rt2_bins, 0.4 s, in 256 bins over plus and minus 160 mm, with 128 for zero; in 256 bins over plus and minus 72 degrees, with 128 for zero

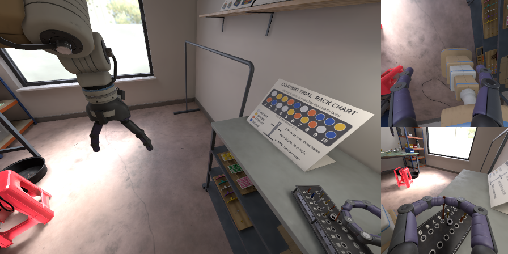R 270 -411 939, 73 65 -22, 67 -74 3, 0, tips 0 -9 130, 0 7 131. L 400 177 1058, 0 0 -100, 0 -100 0, 126, tips 0 75 146, 0 -74 147. Base. Head -2 36. Camera 111 -5 1335, 81 -2 -59, -3 -100 0

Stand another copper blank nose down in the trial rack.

0 130 130 124 130 129 127 255 128 128 128 128 128 128 128 128 128 128 128 128 0 128 128 128 128 128 128 128 128 128 128 128
